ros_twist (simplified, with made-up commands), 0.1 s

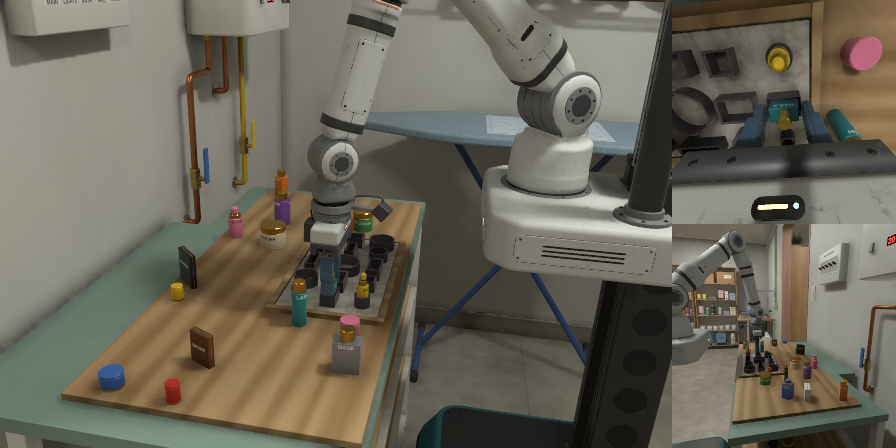R 426 233 59, 0 0 -100, 1 100 0, 41. Base. Camera 236 1168 544, 18 -91 -37, -98 -20 2

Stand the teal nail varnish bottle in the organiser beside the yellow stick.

twist: {linear: {x: 0.001, y: 0.000, z: 0.034}, angular: {x: 0.00, y: 0.00, z: 0.00}}
gripper: {position: 0.047}
cmd_vel: {linear: {x: 0.000, y: 0.000}, angular: {z: 0.00}}
